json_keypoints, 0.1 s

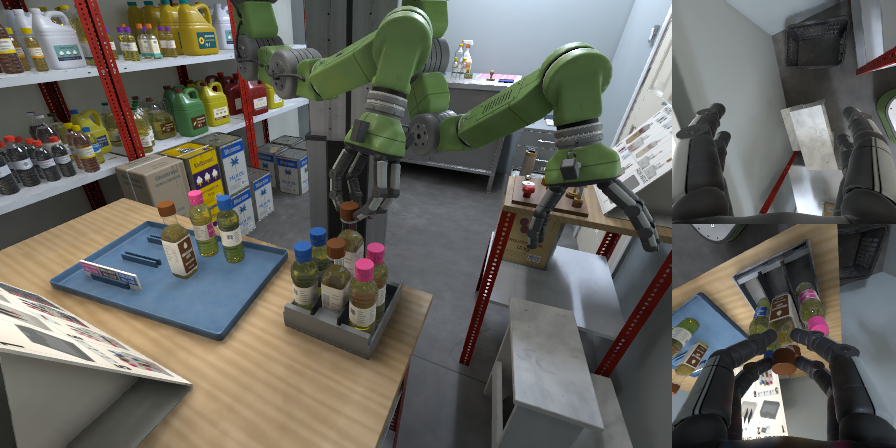R 463 119 210, 28 -19 -94, 56 83 0, 14, tips 18 -14 147, 18 15 147, -18 20 146, -18 -21 146. L 421 485 172, 33 27 -91, -45 -80 -40, 126, tips 18 74 147, 18 -74 147, -18 -74 147, -18 74 147. Base. Camera 942 193 472, -83 -19 -52, -22 98 -1
{"right": {"points": [429.0, 141.9, 322.9, 453.6, 105.3, 210.0, 472.5, 133.1, 210.1], "thumb": [18.3, -14.5, 146.7], "index": [18.4, 15.1, 146.5], "middle": [-18.4, 20.0, 146.2], "ring": [-18.4, -20.7, 145.7]}, "left": {"points": [382.2, 452.3, 281.2, 388.5, 426.1, 143.4, 454.2, 542.9, 201.6], "thumb": [18.4, 74.0, 146.6], "index": [18.4, -74.1, 146.5], "middle": [-18.4, -74.1, 146.5], "ring": [-18.4, 74.1, 146.5]}, "base": [0.0, 0.0, 0.000]}

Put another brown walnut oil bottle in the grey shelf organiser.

{"right": {"points": [432.2, 141.1, 304.0, 457.1, 104.7, 191.2, 475.9, 132.3, 191.4], "thumb": [18.3, -14.2, 146.8], "index": [18.4, 14.8, 146.4], "middle": [-18.4, 7.5, 142.4], "ring": [-18.4, -8.4, 142.0]}, "left": {"points": [382.1, 452.2, 281.3, 388.4, 426.1, 143.4, 454.1, 542.8, 201.7]}, "base": [0.1, 0.0, 0.000]}
